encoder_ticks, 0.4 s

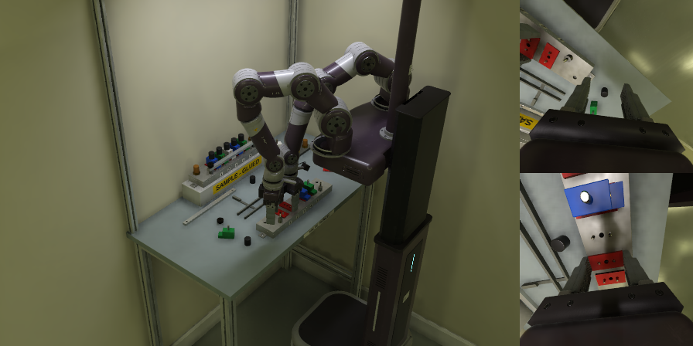R joints -60 57 46 61 0 16 -31, 255 148 47, 0 0 -100, -100 0 0, 57. L joints 46 39 42 124 0 -25 -17, 190 323 136, 1 1 -100, -48 88 0, 56. Torso joints 932. Base. Camera -790 1575 1382, 53 -64 -56, -77 -64 0
1368,2699,2568,2742,2052,2234,1700,57,2570,2486,2523,3455,2047,1767,1856,56,932,0,0,2048

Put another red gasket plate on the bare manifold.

1367,2710,2566,2734,2052,2233,1700,47,2570,2487,2523,3455,2047,1768,1856,56,932,0,0,2048
